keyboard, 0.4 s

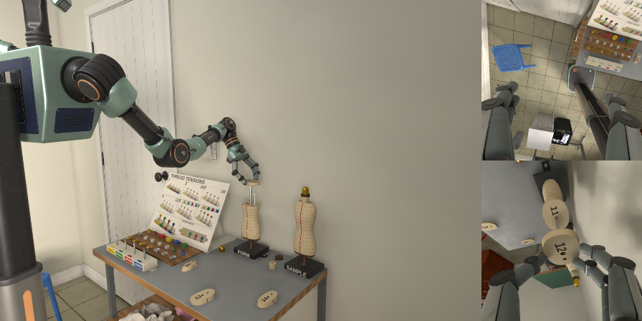R 32 281 1236, 42 85 -33, 75 -11 66, 42, tips 0 -31 146, 12 34 147, -12 24 145. L -738 44 1364, 0 100 0, 87 0 -50, 126, tips 0 75 145, 12 -74 147, -12 -74 147. Base. Camera 591, 0 16 99, 100 2 0

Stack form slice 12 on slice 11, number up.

R> f15 x15
